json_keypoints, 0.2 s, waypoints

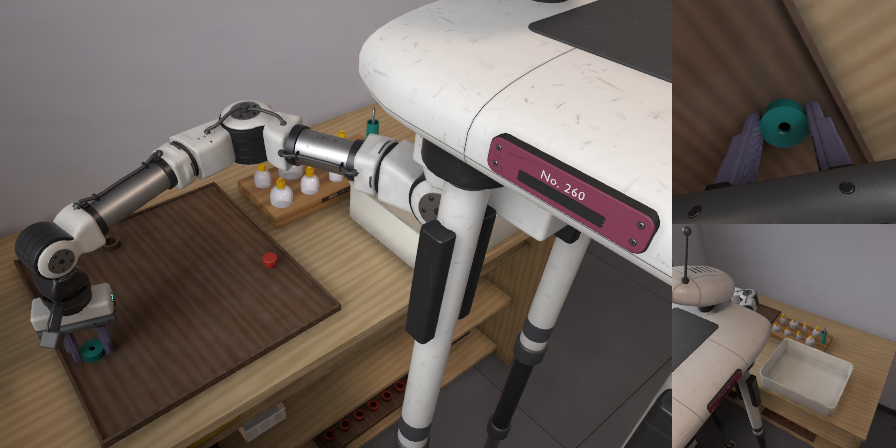R 518 510 780, 0 0 -100, 31 95 0, 37. Base. Camera -170 538 1528, 60 -47 -64, -61 -79 1
{"arm": {"points": [517.2, 510.3, 900.1, 508.8, 483.2, 780.1, 526.3, 537.4, 780.1]}, "base": [0.0, 0.0, 0.000]}

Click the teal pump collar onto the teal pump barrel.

{"arm": {"points": [518.2, 505.8, 914.6, 511.7, 484.2, 794.5, 525.9, 528.1, 794.7]}, "base": [-0.1, -0.1, 0.000]}
